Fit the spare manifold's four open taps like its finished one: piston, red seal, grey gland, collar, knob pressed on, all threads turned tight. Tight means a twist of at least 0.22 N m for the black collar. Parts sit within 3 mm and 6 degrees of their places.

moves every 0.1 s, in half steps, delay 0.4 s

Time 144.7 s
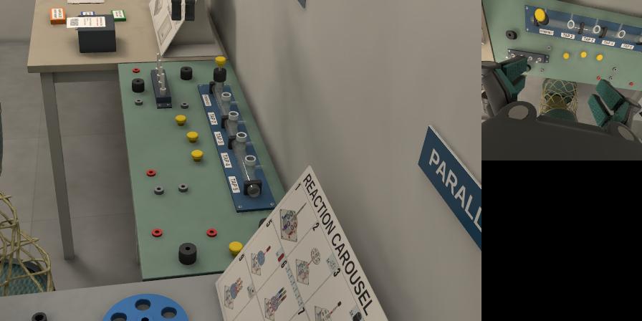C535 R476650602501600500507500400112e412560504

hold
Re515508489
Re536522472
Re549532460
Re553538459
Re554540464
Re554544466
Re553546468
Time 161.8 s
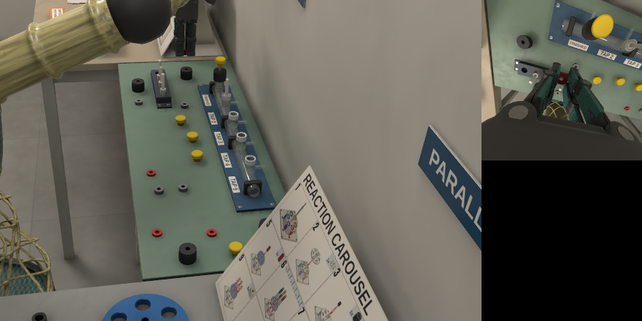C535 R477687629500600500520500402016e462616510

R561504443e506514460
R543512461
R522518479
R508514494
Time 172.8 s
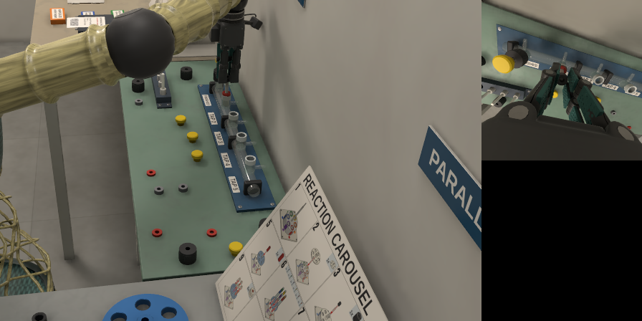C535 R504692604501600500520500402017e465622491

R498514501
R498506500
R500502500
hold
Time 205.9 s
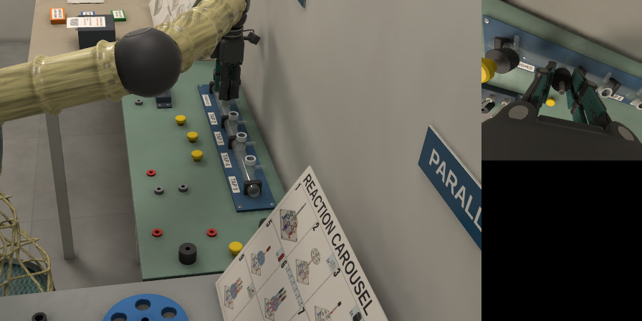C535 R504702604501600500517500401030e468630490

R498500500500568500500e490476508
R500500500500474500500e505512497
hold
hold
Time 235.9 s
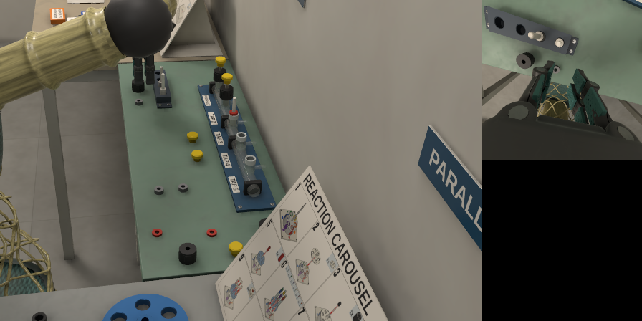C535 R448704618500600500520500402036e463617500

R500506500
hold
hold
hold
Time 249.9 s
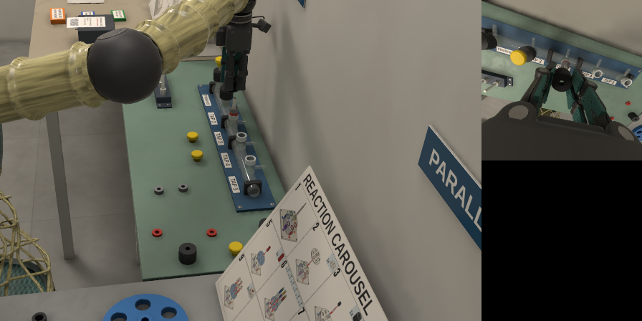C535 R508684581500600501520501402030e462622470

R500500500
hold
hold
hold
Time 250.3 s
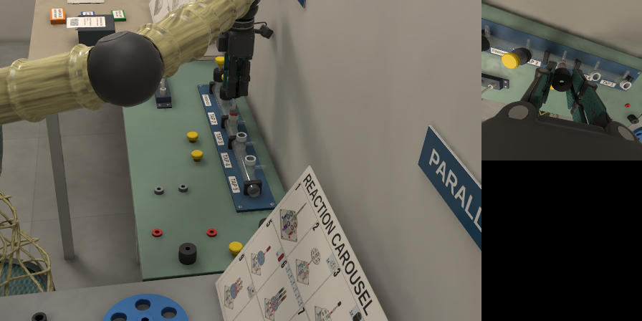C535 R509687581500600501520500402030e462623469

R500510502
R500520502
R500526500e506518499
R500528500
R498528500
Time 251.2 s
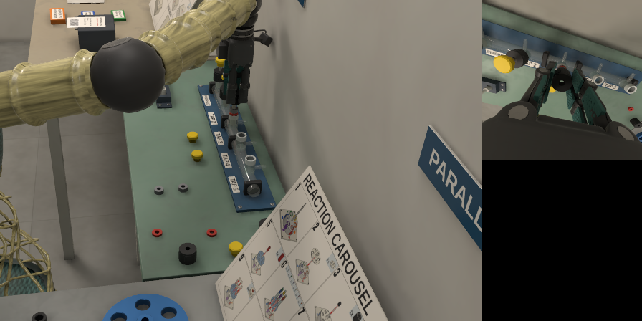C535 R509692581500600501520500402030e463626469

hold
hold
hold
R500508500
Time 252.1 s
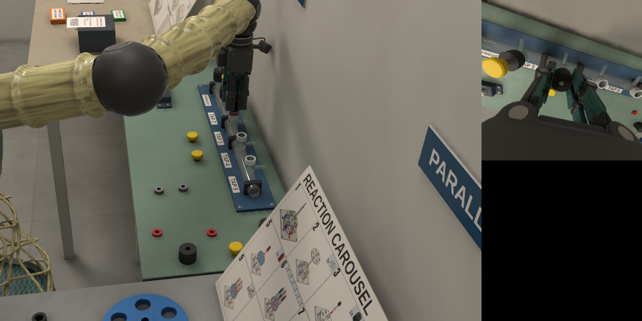C535 R509697581500600501520501402030e463627469

R500506500500532500500
R500508500500564502500e497486505
R500508500500588502500e495482505
R498508500500600500500e492476506
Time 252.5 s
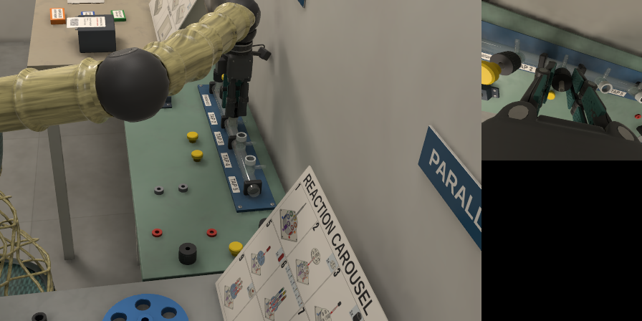C535 R509701581500600500520500402030e464629469

R498508500500604502500e491472510
R498508500500606502500e490470514
R498508500500606502500e488468514
R498508500498606501500e488468516
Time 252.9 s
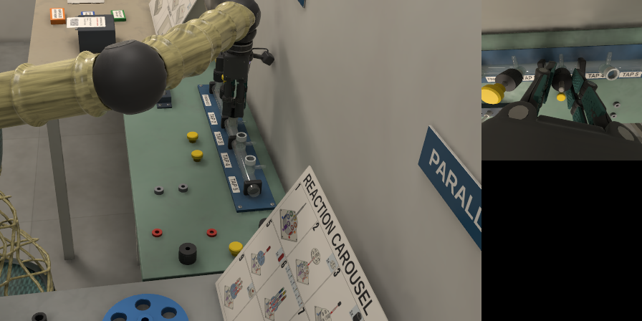C535 R509701581500600501478501402030e463626470

R498508500498598501500e490470516
R498508500500584502510e490474514
R498508500500538502509e496488509
R498506500498480501500e504510499
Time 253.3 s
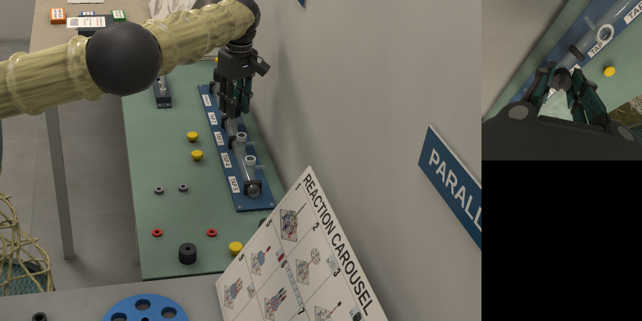C535 R509701581500600501415501447030e461619472

R500500500500436500500
R500498500500410500500e514532487
R500498500500398500500e514538485
R500500500500394500500e514536487
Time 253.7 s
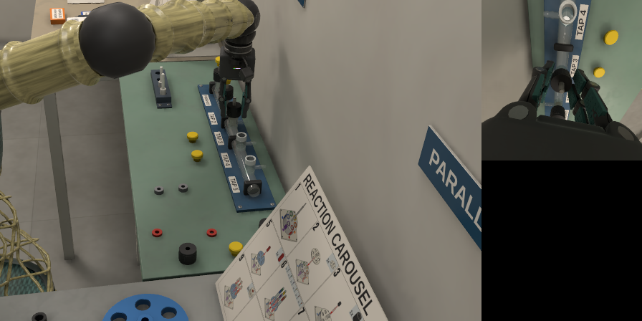C535 R509702580500600501400500499040e459613475

R500500502500394500500e511534488
R500500502500396500500e511532490
R500500500500396500500e509532488
R500498500502396500500
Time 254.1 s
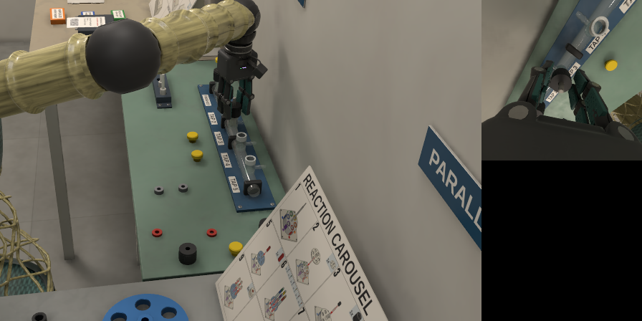C535 R509701580500600500419500442039e461620472

R500498500502394500500e508528492
R500500500500394498500e508530492
R500502500500396498500e508530494
R498500501500396500500e507528496
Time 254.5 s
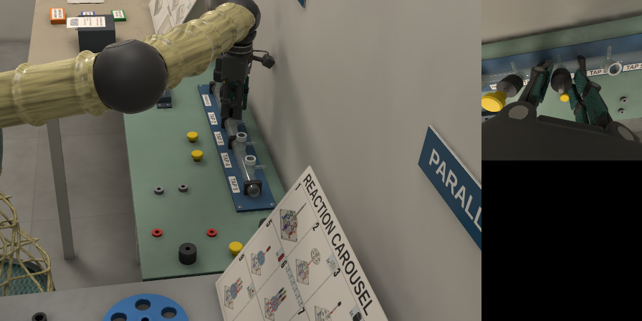C535 R509701581500600500485500401039e464627470

R498498501500396500500
R500498502500396498500e507522498
R500500500500396500500e507528496
R500502500500396500500
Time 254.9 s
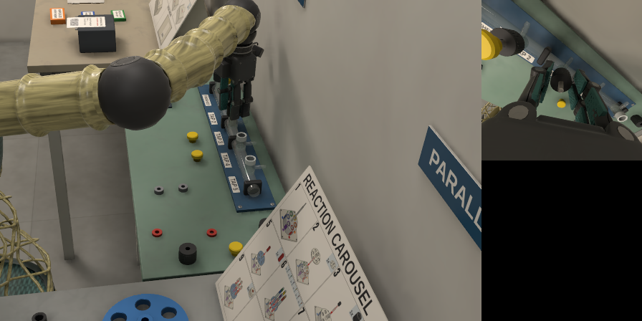C535 R509701580500600501553500415039e465633468

R500500500500400500500e505522497
R500498502500414500500
R500500500500432500487e503516497
R500500500500478500500
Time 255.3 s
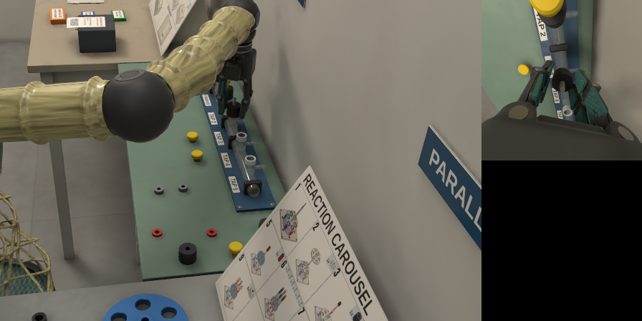C535 R509701580500600500599500487039e467638467

R500500500500530500500
R498500500500570500500e496486499
R498500500500592500500e496486499
R498500500500600500495
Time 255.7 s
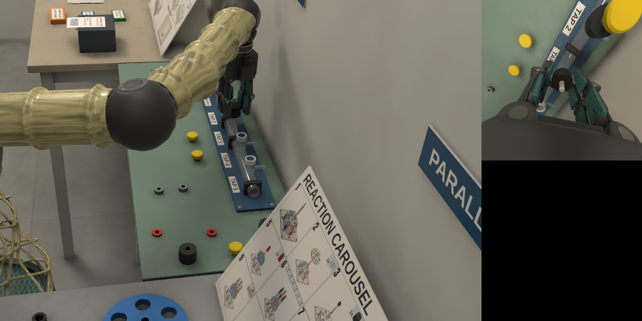C535 R509701580500600500586500550038e468642467

R498500500500604500500e495478503
R498500500498606501500
R498500500500606502500e494476507
R498500500500606502500e495478505
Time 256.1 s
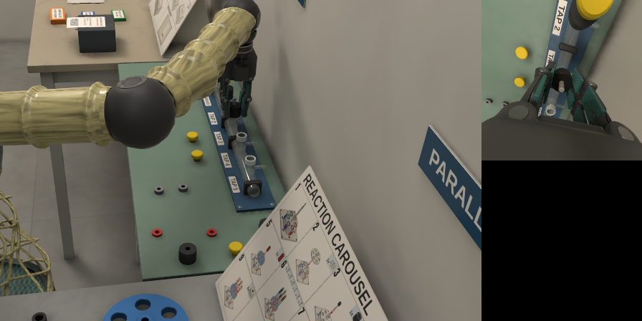C535 R509701581500600501600500510030e467640467

R500500500500606502500e494476507
R500500500500606502500e494474509
R500500500500606502500e492474506
R498500500500606502500e492472508
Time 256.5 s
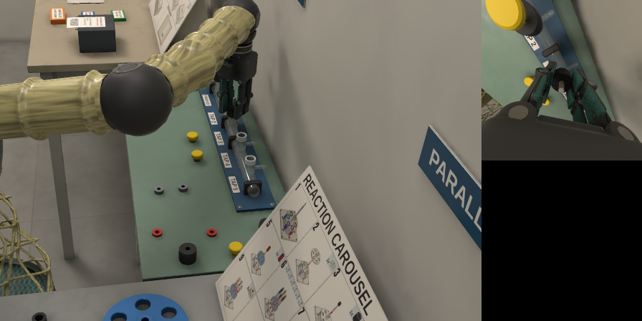C535 R509701581500600501583500444030e466634468

R498500500500606502500e491470510
R498500500500604502500e491470510
R498500500500604502500e491468512
R498500500500606502500e489468512
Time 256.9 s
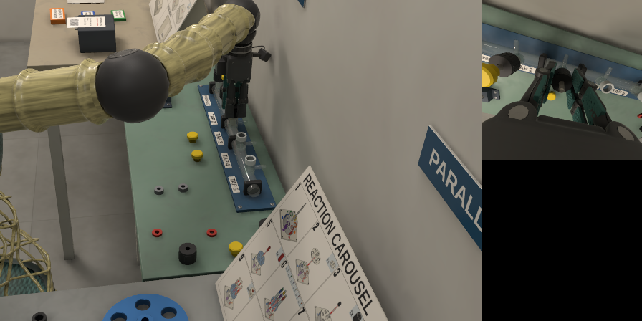C535 R509701581500600501508501400030e464629469

R498500500498606501500e488466516
R498500500498602501500e488466516
R498500500500588502500
R498500500500570502500e490476514
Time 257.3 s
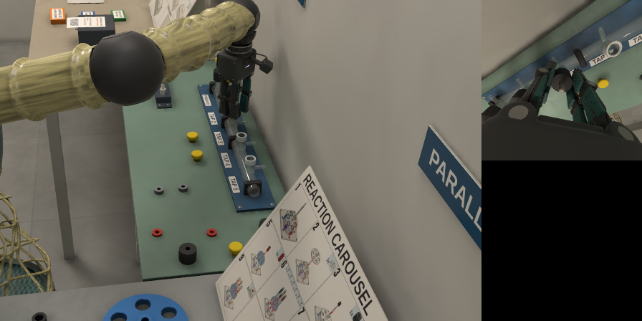C535 R509701581500600501434501425030e462622471

R498500500500540502500
R498500500500514502500
hold
hold
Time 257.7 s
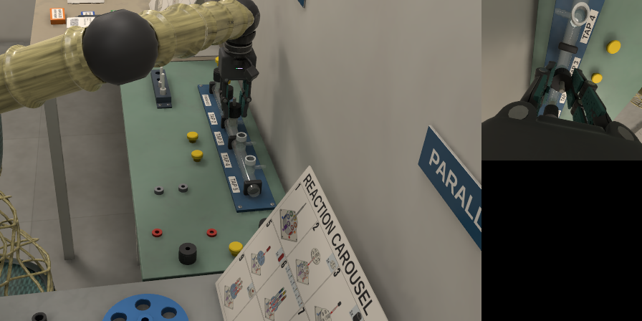C535 R509701581501600501401501489030e459615474

R498500500500472502510
R498500500500444502509e510522492
R498500500500420502500e514534487
R500500500500402500500e516540485
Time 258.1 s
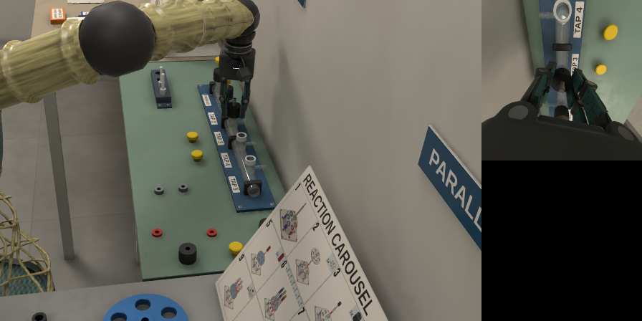C535 R509701581501600501400501508030e458613475

R500500500500396500500
R500500500500396500500e513534489
R500500500500396500500e513536489
R500500500500396500500e511534490
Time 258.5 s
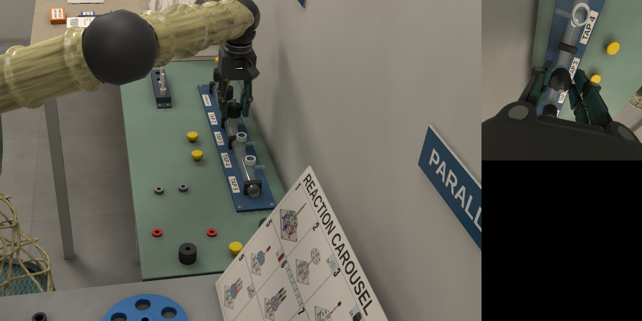C535 R509701580500600501404500471039e460617473

R500500502500394498500
R500500502502394500500e508530492
R500498500500396500500e510532492
R500502498500396500500e508530492
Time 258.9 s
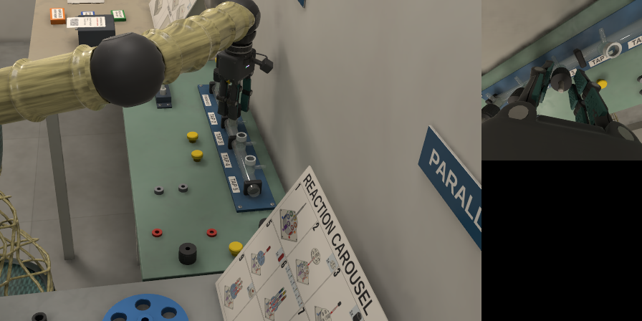C535 R509701581500600500445500417039e463624470

R500500500500396498500e508528494
R500500502502396499500
R500500502500394500500e507524498
R498500501500394500500
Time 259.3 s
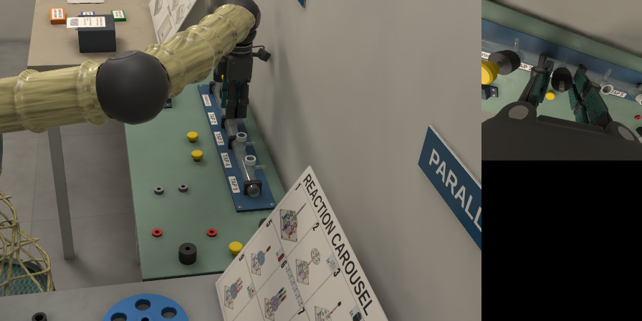C535 R509701581500600500531500405039e465631469

R500500502500396500500e505522497
R500498500500398500500e505526495
R500500500500404500500
R500500500500418498500e503516497
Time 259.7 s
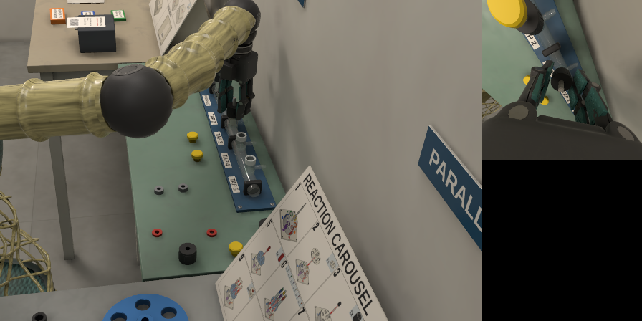C535 R509701580500600501590500456039e466637468

R498500500500444498487
R500500500500494500500
R500500500500544500500e500494502
R498500500500578500500
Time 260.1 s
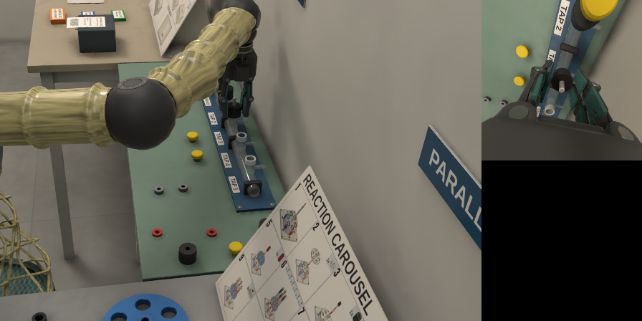C535 R509701580500600500595500530039e467641467

R498500500500594502500e497484503
R498500500500600502495
R498500500500602502500e495476505
R498500500500604502500e497482505
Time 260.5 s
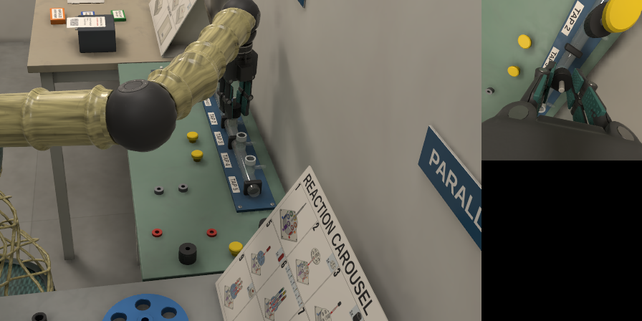C535 R509701581500600501592499538030e467642467

R500500500500606502500
R500500500500606502500e494474507
R500500500500606502500e495480505
R500500500500606502500e494476509
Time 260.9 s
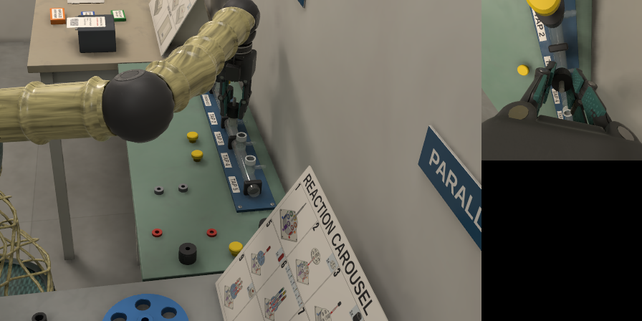C535 R509701581500600501594500467030e466637467

R500500500500604502500e492474506
R500500500500604502500e492474506
R500500500500606502500
R498500500500606502500e489468510
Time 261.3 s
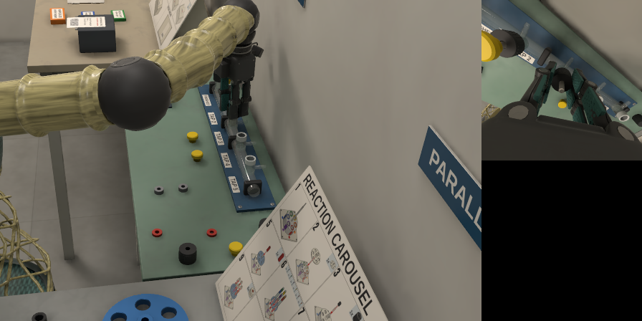C535 R509702581501600501542500409030e465632468

R498500500500604502500e490472508
R498500500500604502500e489470510
R498500500498606501500e488466514
R498500500498602501500e488466516
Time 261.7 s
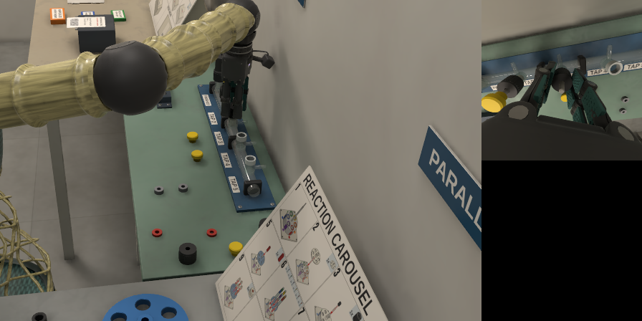C535 R509702581500600501474501403030e463625470

R498500500498586501500
R499500498498558501510e493480511
R498500500500504502509
R498500500500454502500e508518494
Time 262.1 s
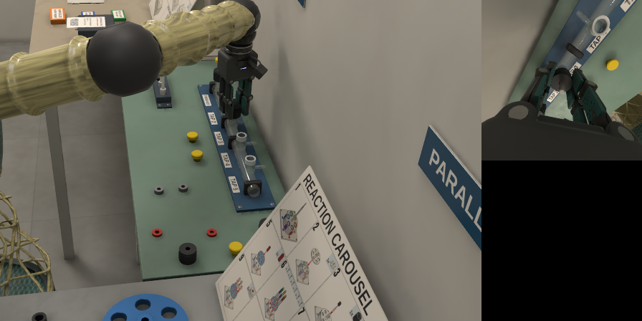C535 R509702581500600501408501460030e461619472

R500500500500422500500e511528490
R500500500500402500500e513534489
R500500500500396500500e514536487
R500500500500396498500e513536489
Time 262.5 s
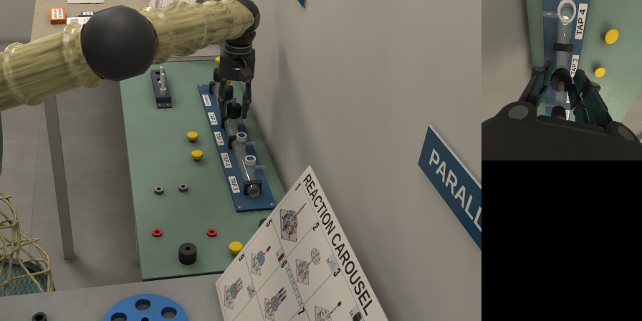C535 R509702581500600501400500498040e459615474

R500500500500396498500
R500498502500394500500e510532492
R500498502500394500500
R500502500500396500500e509532490
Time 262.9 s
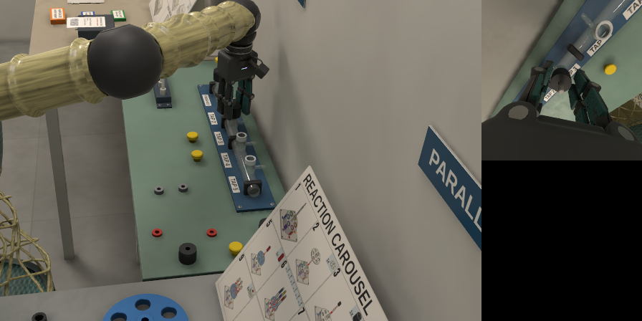C535 R509702580500600501424500435039e462622471

R498500500500396500500
R500500500500396500500e508528494
R500500500500394498500e508530494
R500502502502394500500e507528496
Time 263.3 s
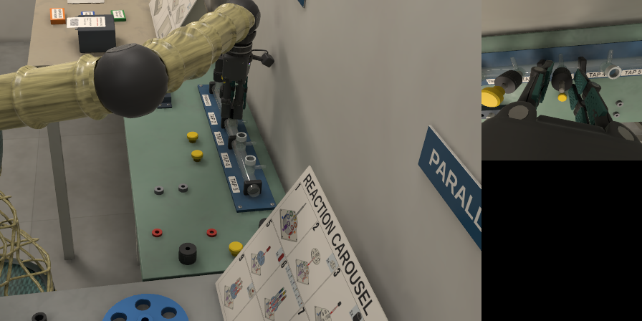C535 R509701581500600501494501400039e464628470

R500500502500396500500e507524498
R500500502500400498500e505522495
R500498500500400500500e505522497
R500500498500400500500
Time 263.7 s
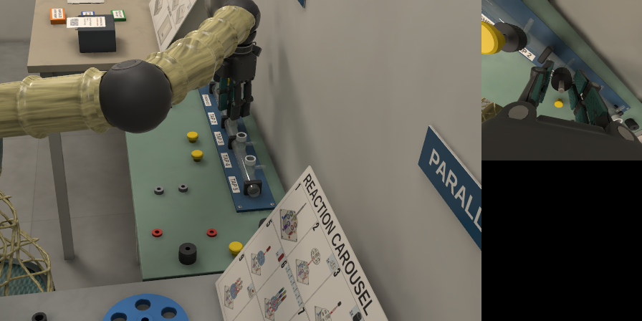C535 R509702580500600500559500419039e466635468

R500500502500404500500e503520495
R498498501500418500500
R500500500500438500500
R500500500500466498500e501508496
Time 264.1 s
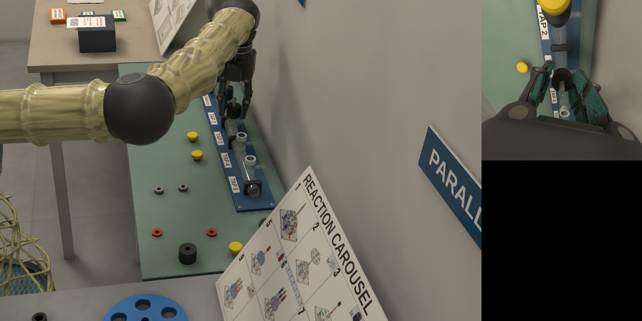C535 R509702580500600500600500494039e467640467

hold
hold
hold
R500500502500526502487
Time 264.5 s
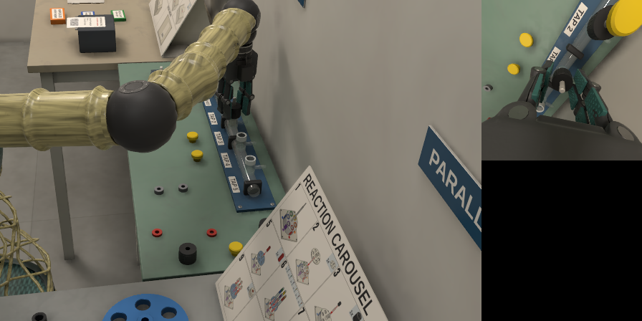C535 R509702580500600500585500553039e468642467

R500500500500554502500e498490501
R500498500500578500500e496488499
R498500500500592500500
R498500500500598500500e496480501
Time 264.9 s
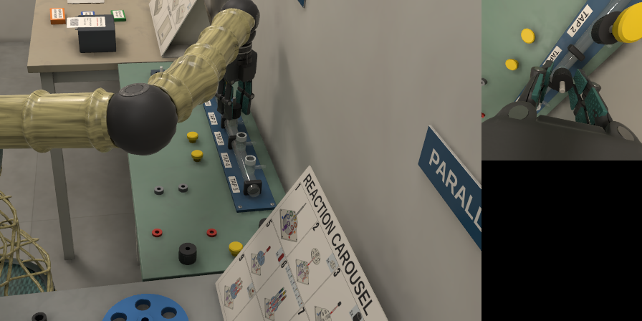C535 R509702580500600500582499557039e468643467

R498500500498600500495e496482501
R498500500498602501500
R498500500500604502500e495476505
R498500500500604502500e495478505
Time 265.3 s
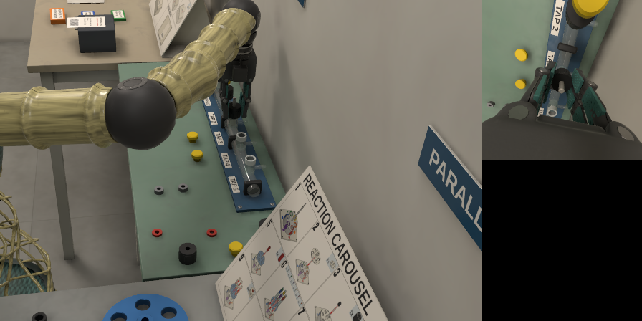C535 R509702581500600501599500515030e467640467

R498500500498604501500e494476507
R498500500500606502500e494476507
R498500500500606502500e492474506
R498500500500604502500e492472508
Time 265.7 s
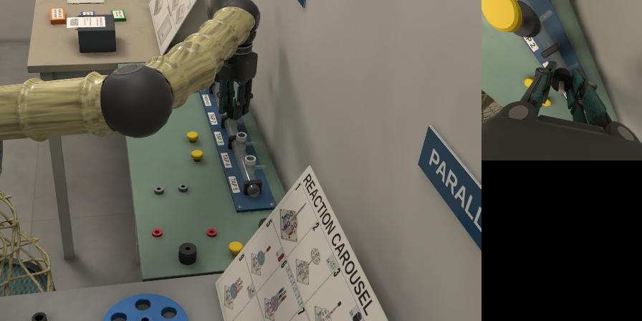C535 R509702581500600501575500434030e466635468

R498500500500604502500e492472508
R498500500500606502500e491470510
R498500500500606502500e491470510
R498500500500604502500e490468514
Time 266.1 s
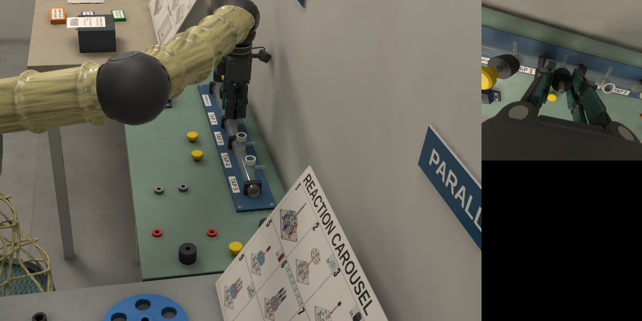C535 R509702581501600501505501400030e464630469

R498500500500604502500e488468514
R498500500500602502500
R498500500500588502500e490472514
R498500500500562502510
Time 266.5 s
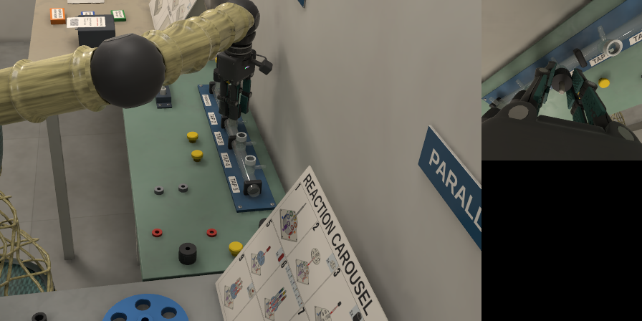C535 R509702581501600501432501426030e462623471

R498500500500510502509
R498498500500460502500e507516496
R500500500500424502500e513532489
R500502500500404500500e514536487
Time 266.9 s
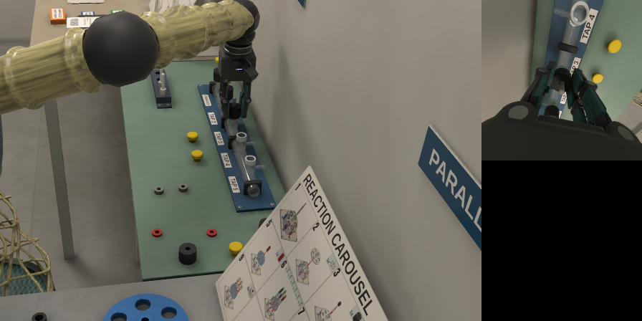C535 R509702581501600501400501491030e460616473

R500500500500396500500e514538487
R500498500500394500500
R500500500500396500500e511532490
R500500502500396498500
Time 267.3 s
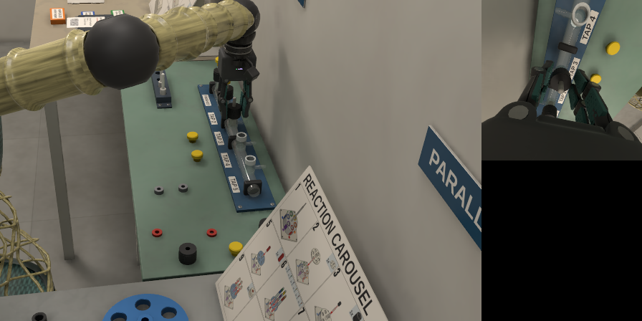C535 R509702581500600501404500471039e461618473

R500500502502394500500e510532492
R500498500500394500500e510534492
R500502498500396500500
R500500500500396500500e507526496
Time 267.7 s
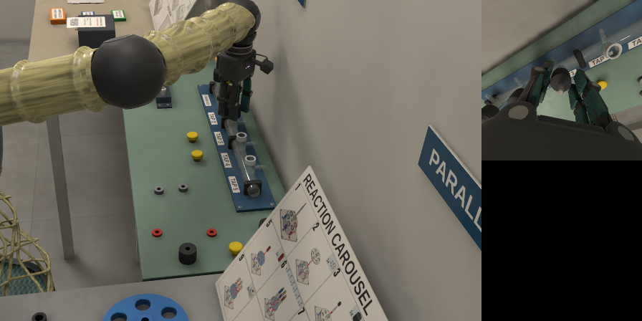C535 R509702580500600500453500412039e463625470

R500500502500396498500
R500500502502396499500e508528494
R500498500500396500500
R500502500500398500500e506524499
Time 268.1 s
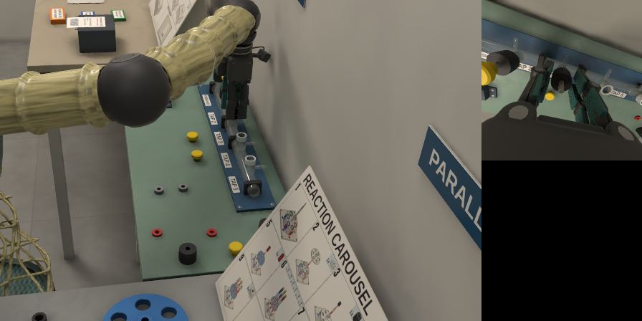C535 R509702580500600500531500405039e465632469

R500500502500400500500e506526499
R498500500500400500500e505524497
R500498500502402499500
R500500502500416500500e503516497
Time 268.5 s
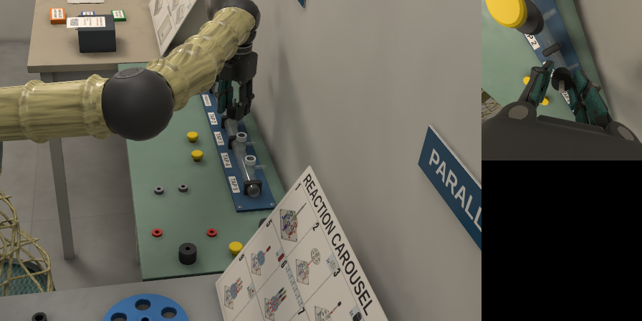C535 R509702580500600500589500455039e466637468

R500500500500440500487
R500502500500490500500
R500500500500540500500e498494500
R498498501500574500500e498488501
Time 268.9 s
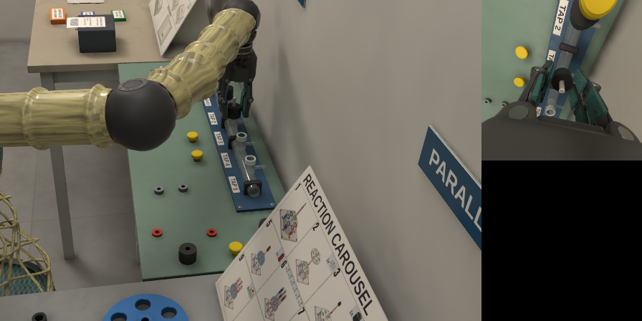C535 R509702580500600501596500529039e467642467

R498498501500594500500e496484499
R498498501498600500495e497484503
R498498501498600501500
R500498502500602502500e495476505
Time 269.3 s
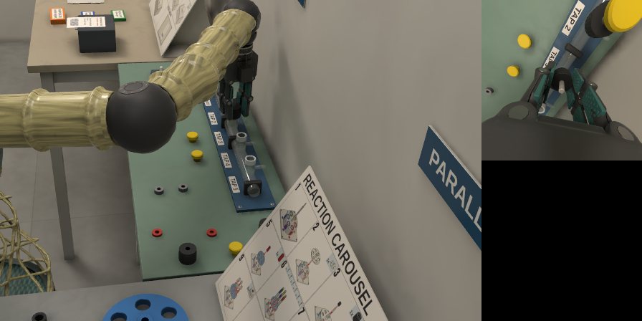C535 R509702580500600501592500540031e468643467

R500498502500604500500
R500498500500604502500e495476505
R500498500500604502500e495480505
R500498500500604500500e493478502
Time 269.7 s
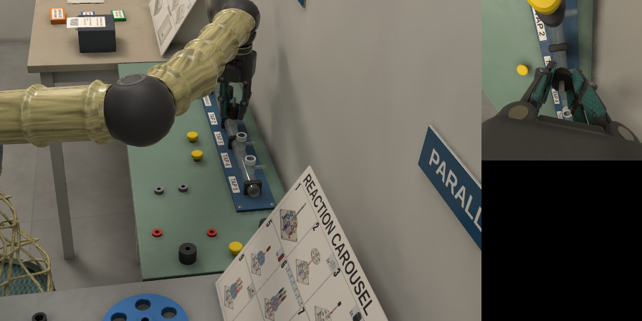C535 R509702580500600500597500477030e467638467

R500498500500606500500
R500498500500606500500e492472506
R500498500500604500500
R500498500500604502500e491470510
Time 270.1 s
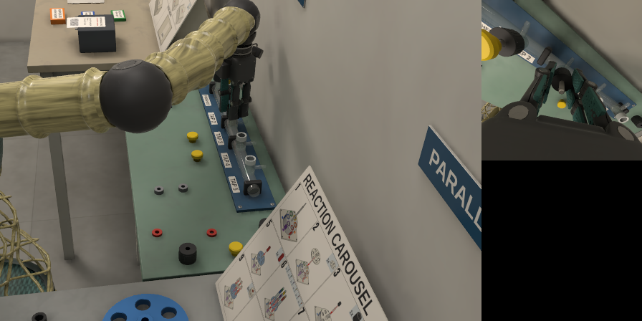C535 R509702581500600500544500410030e465633468

R500498500500606502500e491472510
R500498498498606501500e489470510
R499498498498606501500e488466514
R499498498498602501500e488464516
